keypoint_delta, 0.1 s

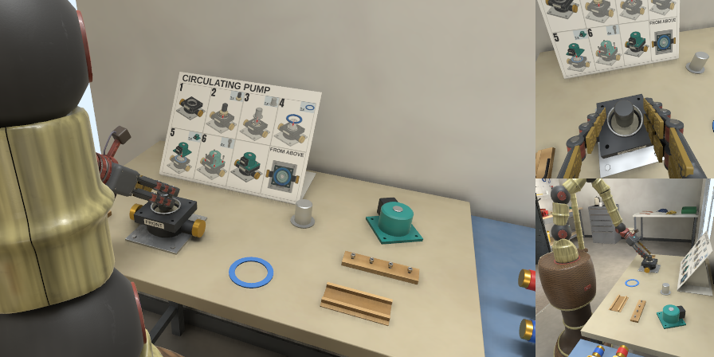R -223 501 816, 40 62 67, 86 0 -52, 60. Base. Camera 618, 2 49 87, 100 -4 0

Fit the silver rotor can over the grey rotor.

R506480492485500513525500483 B500500500
